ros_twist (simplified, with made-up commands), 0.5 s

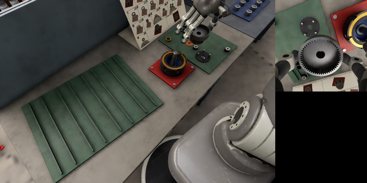R 467 -317 165, 0 0 -100, 27 96 0, 87, tips 0 -57 176, 30 96 176, 0 53 178, -30 95 176. Base. Camera 137 269 670, 41 -29 -86, -60 -80 -2

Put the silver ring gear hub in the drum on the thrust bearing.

twist: {linear: {x: -0.015, y: 0.236, z: 0.062}, angular: {x: -0.01, y: 0.00, z: -0.04}}
gripper: {position: 0.072}
thumb: {thumb_x: 0.000, thumb_y: 0.000, thumb_z: 0.000}
index: {index_x: 0.000, index_y: 0.000, index_z: 0.000}
middle: {middle_x: 0.000, middle_y: 0.000, middle_z: 0.000}
ring: {ring_x: 0.000, ring_y: 0.000, ring_z: 0.000}
cmd_vel: {linear: {x: 0.000, y: 0.000}, angular: {z: 0.000}}
